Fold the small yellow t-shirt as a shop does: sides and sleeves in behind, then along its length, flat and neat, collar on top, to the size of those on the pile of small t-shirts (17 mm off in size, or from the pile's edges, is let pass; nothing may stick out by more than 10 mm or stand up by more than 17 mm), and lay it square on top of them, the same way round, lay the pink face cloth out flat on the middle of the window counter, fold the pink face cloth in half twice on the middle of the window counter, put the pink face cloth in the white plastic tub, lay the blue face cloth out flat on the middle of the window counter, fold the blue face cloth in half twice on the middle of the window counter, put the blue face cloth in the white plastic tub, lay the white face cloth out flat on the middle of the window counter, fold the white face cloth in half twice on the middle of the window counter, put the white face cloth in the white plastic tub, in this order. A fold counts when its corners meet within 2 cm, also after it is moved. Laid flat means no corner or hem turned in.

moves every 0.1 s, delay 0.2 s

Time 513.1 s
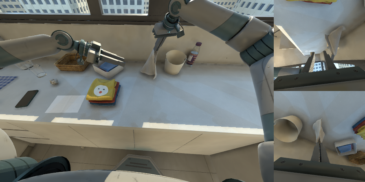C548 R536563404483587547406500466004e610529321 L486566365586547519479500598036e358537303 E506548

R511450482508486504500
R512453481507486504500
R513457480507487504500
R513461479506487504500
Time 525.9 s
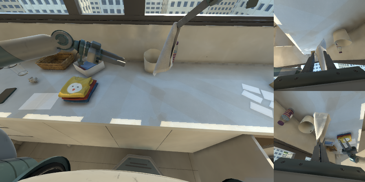C548 R553525379447571547434500425004e638527299 L486565365586547519479500598036e358537303 E506548

R500499499499502500500
R500500499498505501500
R499500499498508501500
R499500499497509501500
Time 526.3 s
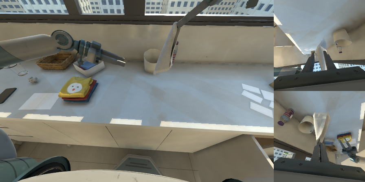C548 R553525379447571547433500425004e638527299 L486565365586547519479500598036e358537303 E506548

R499500499497510501500
R499500500496511502500
R499501500496512502500
R499501500495513502500
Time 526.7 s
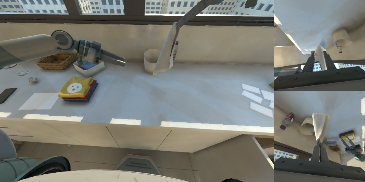C548 R552526379452572550426496433004e638525299 L486565365586547519479500598036e358537303 E506548

R499501499495514501500
R499501500495515502500
R498501500495515502500
R498501500494516502500
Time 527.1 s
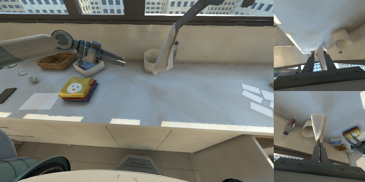C548 R552526379458574552417491446003e637523300 L486565365586547519479500598036e358537303 E506548

R499501500494516502500
R499500500494516502500
R499501500494516502500
R498501500494516502500e488487505
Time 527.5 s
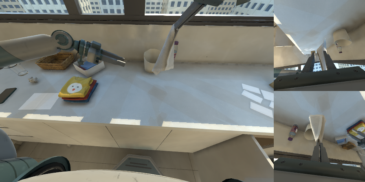C548 R551527380466577554408486463003e634519301 L486565365586547519479500598036e358537303 E506548

R498501500495517502500
R499501500495517502500
R499500499495516502500
R499501500495515502500
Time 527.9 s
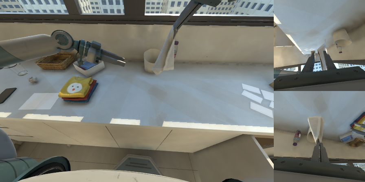C548 R550528380475580555403482482003e630515302 L486565365586547519479500598036e358537303 E506548

R499501500495514501500
R499501500495514501500
R499500499495513501500
R499500499495513502500
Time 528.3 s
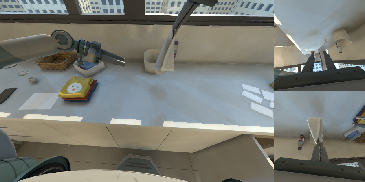C548 R550528381483583554402479500003e626512304 L486565365586547519479500598036e358537303 E506548

R499501499496512502500
R500500500497511501500
R500500500497509501500
R500499499497508501500
